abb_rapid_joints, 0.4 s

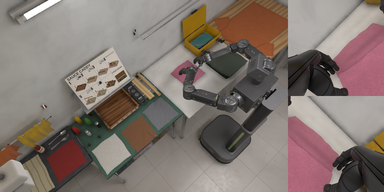R joints 79 26 -104 82 45 -56 76, 614 -88 94, -3 0 -100, 100 0 -3, 40, tips 13 13 105, 18 65 105, 4 66 106, -11 66 102, -23 67 92. L joints 78 26 -103 82 45 -57 75, 613 84 96, -3 0 -100, -100 1 3, 39, tips 13 -13 104, 18 -65 105, 3 -66 105, -10 -65 102, -23 -67 91. Torso joints 781. Base. Camera -137 986 1821, 43 -24 -87, -64 -76 -10
T_ROB_R: MoveAbsJ [78.6,25.8,-103.6,82.0,44.8,-56.4,76.1], vmax, fine, tool0;
T_ROB_R: g_MoveTo 39.9;
T_ROB_R: Set_thumb [12.7,13.0,104.5];
T_ROB_R: Set_index [17.8,65.1,105.3];
T_ROB_R: Set_middle [3.8,65.9,105.6];
T_ROB_R: Set_ring [-10.7,65.9,101.8];
T_ROB_R: Set_little [-23.3,67.5,92.1];
T_ROB_L: MoveAbsJ [78.2,25.7,-102.7,82.2,44.7,-56.8,75.5], vmax, fine, tool0;
T_ROB_L: g_MoveTo 39.5;
T_ROB_L: Set_thumb [12.6,-13.3,104.1];
T_ROB_L: Set_index [17.6,-65.2,104.9];
T_ROB_L: Set_middle [3.4,-65.6,105.2];
T_ROB_L: Set_ring [-10.5,-65.4,102.3];
T_ROB_L: Set_little [-23.3,-67.3,91.4];
Set_torso [780.7];
Set_base [0.0,0.0,0.0];

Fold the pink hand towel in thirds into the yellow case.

T_ROB_R: MoveAbsJ [81.0,32.6,-105.0,102.2,35.7,-65.5,88.4], vmax, fine, tool0;
T_ROB_R: Set_thumb [12.8,13.0,104.6];
T_ROB_R: Set_index [17.8,65.9,105.4];
T_ROB_R: Set_middle [3.7,66.7,105.3];
T_ROB_R: Set_ring [-10.6,65.3,101.8];
T_ROB_R: Set_little [-23.7,67.0,91.5];
T_ROB_L: MoveAbsJ [80.9,32.6,-104.7,102.5,35.6,-65.6,88.0], vmax, fine, tool0;
T_ROB_L: g_MoveTo 39.8;
T_ROB_L: Set_thumb [12.4,-12.7,104.4];
T_ROB_L: Set_index [17.6,-65.8,105.1];
T_ROB_L: Set_middle [3.4,-65.8,105.2];
T_ROB_L: Set_ring [-10.5,-65.5,102.3];
T_ROB_L: Set_little [-23.6,-67.0,91.8];
Set_base [0.1,0.0,0.0];
